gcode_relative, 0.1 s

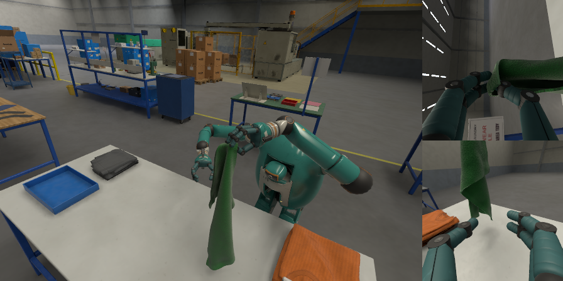R 520 -187 303, 63 75 -20, 76 -65 0, 50, tips 0 -34 145, 12 33 147, -12 33 147. L 621 38 612, 96 -26 -13, -13 3 -99, 0, tips 0 4 141, 12 -9 145, -12 -7 145. Base. Camera 1074 386 909, -64 -62 -45, -71 70 5

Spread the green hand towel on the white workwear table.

T1 G91 G1 X0.0 Y0.0 Z0.0 A0.0 B0.0 C0.0 S50.0
